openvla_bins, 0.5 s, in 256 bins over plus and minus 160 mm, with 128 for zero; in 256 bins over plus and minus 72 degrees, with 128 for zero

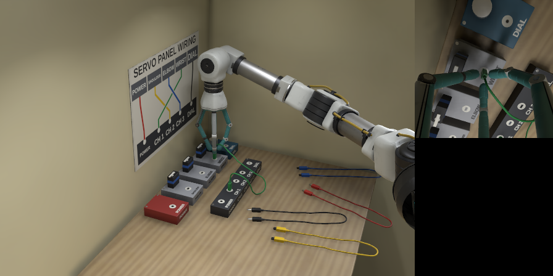R 23 34 1600, 2 90 44, 86 20 -46, 18, tips 0 -15 200, 13 8 199, -14 7 199. Base. Camera 1587, 1 -89 -46

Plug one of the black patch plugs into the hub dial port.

131 84 104 128 128 128 27 128 128 128 128 128 128 128 128 128 128 128 128
